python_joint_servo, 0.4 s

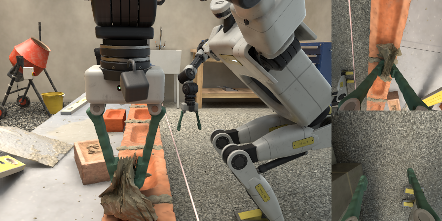R joints 68 94 -66 136 -52 -28 -157, 320 -483 396, 0 0 -100, -98 -17 0, 124. L joints -4 134 -2 45 -59 65 -6, 618 779 693, 0 -7 -100, 100 -1 0, 10. Torso joints 46. Camera 592 1157 878, -7 -97 -22, -100 7 1
right.servo_j([1.188, 1.636, -1.159, 2.369, -0.909, -0.484, -2.738])
right.gripper.move(0.124)
left.servo_j([-0.061, 2.342, -0.040, 0.792, -1.035, 1.129, -0.100])
left.gripper.move(0.010)
torso.move(0.046)

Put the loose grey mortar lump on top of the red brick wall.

right.servo_j([1.189, 1.634, -1.157, 2.370, -0.914, -0.485, -2.734])
left.servo_j([-0.071, 2.327, -0.015, 0.805, -1.026, 1.098, -0.087])
left.gripper.move(0.008)
